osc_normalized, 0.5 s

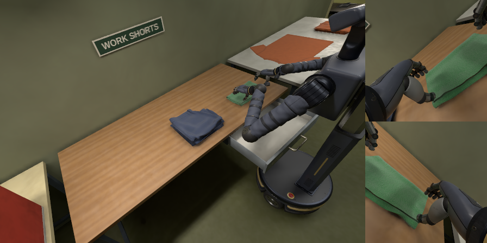R 517 -136 201, 35 5 -94, 93 14 35, 61, tips 15 9 124, 21 85 125, 4 84 125, -12 85 122, -27 87 110. L 514 103 201, 35 -5 -94, -93 13 -35, 60, tips 15 -9 124, 21 -84 125, 4 -85 125, -13 -85 122, -27 -87 109. Base. Camera -119 998 1013, 63 -35 -69, -61 -78 -16

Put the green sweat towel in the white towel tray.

[0.013, -0.030, 0.152, -0.031, 0.103, 0.405, -0.27, 0.000, 0.000, 0.000, 0.000, 0.000, 0.000, 0.000, 0.000, 0.000, 0.000, 0.000, 0.000, 0.000, 0.000, 0.000, 0.035, 0.038, 0.143, 0.040, 0.102, -0.398, -0.25, 0.000, 0.000, 0.000, 0.000, 0.000, 0.000, 0.000, 0.000, 0.000, 0.000, 0.000, 0.000, 0.000, 0.000, 0.000, 0.000, 0.000, 0.000]
